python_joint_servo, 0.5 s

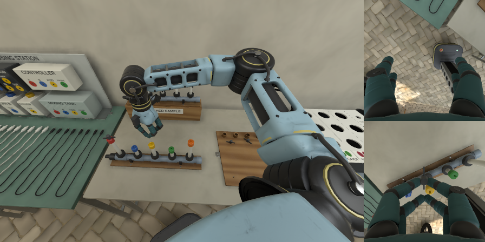R joints 105 31 -100 101 -78 86 35, 451 -79 997, 0 -1 -100, -83 -55 1, 7, tips 19 -12 130, 19 11 130, -19 6 128, -19 -6 128. L joints 126 95 -102 127 -78 111 -56, 328 376 1068, 0 0 -100, 0 -100 0, 112, tips 19 66 131, 19 -66 131, -19 -66 131, -19 66 131. Torso joints 689. Base. Head -29 47. Camera 123 -38 1389, 59 -34 -73, -49 -87 0
right.servo_j([1.830, 0.533, -1.744, 1.760, -1.360, 1.498, 0.611])
right.gripper.move(0.007)
right.move_thumb(0.019, -0.012, 0.130)
right.move_index(0.019, 0.011, 0.130)
right.move_middle(-0.019, 0.006, 0.128)
right.move_ring(-0.019, -0.006, 0.128)
left.servo_j([2.199, 1.656, -1.777, 2.211, -1.354, 1.936, -0.970])
left.gripper.move(0.112)
left.move_thumb(0.019, 0.066, 0.131)
left.move_index(0.019, -0.066, 0.131)
left.move_middle(-0.019, -0.066, 0.131)
left.move_ring(-0.019, 0.066, 0.131)
torso.move(0.689)
base.move(0.000, 0.000, 0.000)
head.move(-0.512, 0.818)

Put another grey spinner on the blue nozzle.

right.servo_j([1.768, 0.208, -1.762, 1.526, -1.372, 1.432, 0.623])
right.gripper.move(0.000)
right.move_thumb(0.019, -0.003, 0.126)
right.move_index(0.019, -0.005, 0.123)
right.move_middle(-0.019, -0.003, 0.124)
right.move_ring(-0.019, 0.003, 0.124)
left.servo_j([2.199, 1.654, -1.776, 2.212, -1.352, 1.935, -0.966])
head.move(-0.511, 0.818)
